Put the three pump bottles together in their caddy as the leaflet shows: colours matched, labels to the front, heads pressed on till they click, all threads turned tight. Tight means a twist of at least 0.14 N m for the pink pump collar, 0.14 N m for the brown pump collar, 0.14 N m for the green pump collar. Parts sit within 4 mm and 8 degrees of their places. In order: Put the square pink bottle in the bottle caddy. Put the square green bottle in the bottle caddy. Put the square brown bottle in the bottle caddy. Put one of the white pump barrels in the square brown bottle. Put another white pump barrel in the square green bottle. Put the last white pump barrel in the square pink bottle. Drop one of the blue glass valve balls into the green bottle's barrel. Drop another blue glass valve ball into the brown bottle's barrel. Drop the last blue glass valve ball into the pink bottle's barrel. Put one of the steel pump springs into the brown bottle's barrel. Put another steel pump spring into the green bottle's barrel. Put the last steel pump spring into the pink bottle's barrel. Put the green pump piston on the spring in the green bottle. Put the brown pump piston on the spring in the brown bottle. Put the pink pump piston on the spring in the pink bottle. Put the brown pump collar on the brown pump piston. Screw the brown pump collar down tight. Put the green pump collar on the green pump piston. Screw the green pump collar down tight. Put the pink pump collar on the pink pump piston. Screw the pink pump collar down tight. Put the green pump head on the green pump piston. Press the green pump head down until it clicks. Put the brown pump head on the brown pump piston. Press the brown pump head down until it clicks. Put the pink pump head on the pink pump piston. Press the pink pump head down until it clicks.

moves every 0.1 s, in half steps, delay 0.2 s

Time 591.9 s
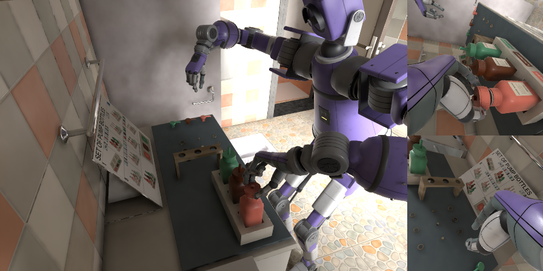C535 R491607494500600500445500416010t515529624i515565625m506543574r490540565e557576562 L530622364442579481532501405034t515479624i524428626m506432624r490457556e631581323

hold
hold
hold
hold
hold
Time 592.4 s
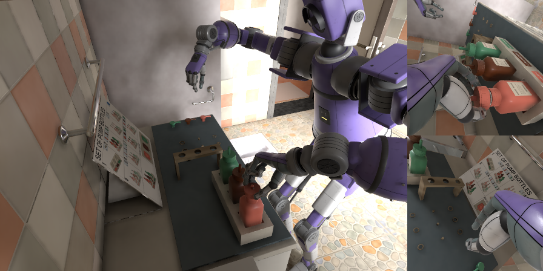C535 R491607494500600500445500416010t515529624i515565625m506543574r490540565e557576562 L529622364442579481532501405034t515479624i524428626m506432624r490457556e631581323

hold
L500500500
L501498498
hold
L498502499
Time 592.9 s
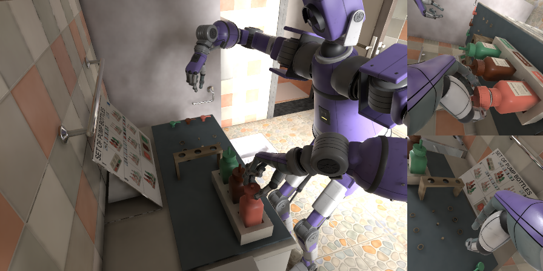C535 R491607494500600500445500416010t515529624i515565625m506543574r490540565e557576562 L529622364442579481532501405034t515479624i524428626m506432624r490457556e631581323

L500508500
L502510501
L498500499m501505499
L497500498
hold
